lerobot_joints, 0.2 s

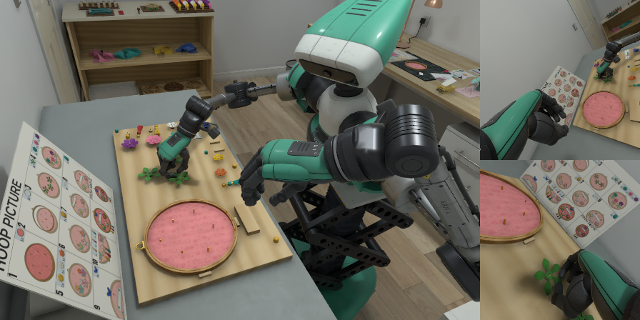R joints 74 36 -57 107 -131 78 -147, 573 -52 843, 0 0 -100, 90 44 0, 2, tips 18 33 107, 19 57 109, 6 43 69, -10 41 61, -21 40 55. L joints 89 88 -27 99 118 -88 -15, 440 382 1157, 20 -16 -97, -77 59 -26, 12, tips 15 -33 125, 21 -60 125, 4 -60 126, -12 -61 122, -28 -63 109. Torso joints 149. Base. Camera 583 724 1504, -21 -76 -61, -97 22 6
{"right_j1.pos": 73.9, "right_j2.pos": 35.6, "right_j3.pos": -57.1, "right_j4.pos": 106.8, "right_j5.pos": -130.9, "right_j6.pos": 77.8, "right_j7.pos": -147.0, "right_grip.pos": 2, "right_thumb_x.pos": 17.7, "right_thumb_y.pos": 33.0, "right_thumb_z.pos": 106.8, "right_index_x.pos": 18.6, "right_index_y.pos": 57.4, "right_index_z.pos": 108.7, "right_middle_x.pos": 6.3, "right_middle_y.pos": 43.4, "right_middle_z.pos": 68.8, "right_ring_x.pos": -10.0, "right_ring_y.pos": 40.6, "right_ring_z.pos": 61.1, "right_little_x.pos": -21.0, "right_little_y.pos": 40.3, "right_little_z.pos": 55.0, "left_j1.pos": 89.2, "left_j2.pos": 88.4, "left_j3.pos": -26.7, "left_j4.pos": 98.8, "left_j5.pos": 117.5, "left_j6.pos": -87.9, "left_j7.pos": -15.3, "left_grip.pos": 12, "left_thumb_x.pos": 14.7, "left_thumb_y.pos": -33.3, "left_thumb_z.pos": 124.7, "left_index_x.pos": 21.0, "left_index_y.pos": -60.1, "left_index_z.pos": 125.3, "left_middle_x.pos": 4.1, "left_middle_y.pos": -60.3, "left_middle_z.pos": 125.6, "left_ring_x.pos": -12.5, "left_ring_y.pos": -61.1, "left_ring_z.pos": 121.8, "left_little_x.pos": -27.5, "left_little_y.pos": -63.0, "left_little_z.pos": 109.3, "t1.pos": 148.6, "forward.pos": 0.0, "left.pos": 0.0, "turn_left.pos": 0.0}

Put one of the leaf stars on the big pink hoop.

{"right_j1.pos": 74.2, "right_j2.pos": 35.6, "right_j3.pos": -57.0, "right_j4.pos": 106.8, "right_j5.pos": -130.7, "right_j6.pos": 78.0, "right_j7.pos": -147.0, "right_grip.pos": 0, "right_thumb_x.pos": 17.7, "right_thumb_y.pos": 39.0, "right_thumb_z.pos": 103.8, "right_index_x.pos": 19.6, "right_index_y.pos": 50.4, "right_index_z.pos": 104.7, "right_middle_x.pos": 6.3, "right_middle_y.pos": 43.4, "right_middle_z.pos": 66.2, "right_ring_x.pos": -10.0, "right_ring_y.pos": 40.6, "right_ring_z.pos": 58.4, "right_little_x.pos": -20.7, "right_little_y.pos": 40.2, "right_little_z.pos": 53.9, "left_j1.pos": 89.2, "left_j2.pos": 88.4, "left_j3.pos": -26.7, "left_j4.pos": 98.8, "left_j5.pos": 117.5, "left_j6.pos": -87.9, "left_j7.pos": -15.3, "left_grip.pos": 13, "left_thumb_x.pos": 14.6, "left_thumb_y.pos": -32.9, "left_thumb_z.pos": 124.6, "left_index_x.pos": 21.0, "left_index_y.pos": -60.1, "left_index_z.pos": 125.6, "left_middle_x.pos": 4.1, "left_middle_y.pos": -60.5, "left_middle_z.pos": 125.7, "left_ring_x.pos": -12.5, "left_ring_y.pos": -60.8, "left_ring_z.pos": 121.8, "left_little_x.pos": -27.3, "left_little_y.pos": -63.4, "left_little_z.pos": 109.3, "t1.pos": 148.6, "forward.pos": 0.0, "left.pos": 0.2, "turn_left.pos": 0.0}
